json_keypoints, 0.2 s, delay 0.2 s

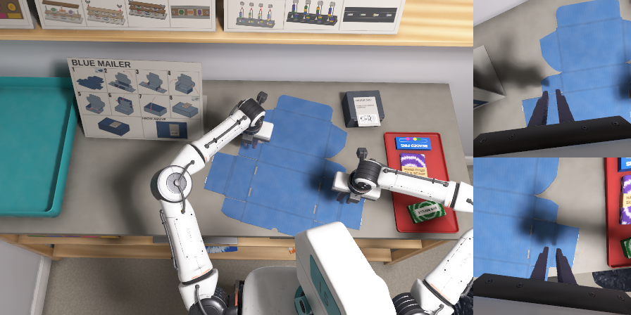R 407 -153 872, 6 -1 -100, -23 -97 0, 20. L 579 153 888, 10 -2 -99, -23 -97 0, 20. Base. Camera 8 183 2127, 39 1 -92, 4 -100 1
{"right": {"points": [400.1, -151.5, 991.9, 411.3, -133.6, 872.1, 402.2, -172.3, 872.1]}, "left": {"points": [566.4, 155.6, 1007.0, 574.3, 133.4, 887.7, 583.4, 171.9, 887.7]}, "base": [0.0, 0.0, 0.000]}

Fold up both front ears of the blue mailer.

{"right": {"points": [324.1, -158.9, 969.3, 329.4, -140.3, 849.3, 320.4, -179.0, 849.4]}, "left": {"points": [513.7, 200.6, 1000.7, 517.3, 179.3, 881.0, 526.4, 217.9, 881.0]}, "base": [-0.2, 0.0, 0.000]}
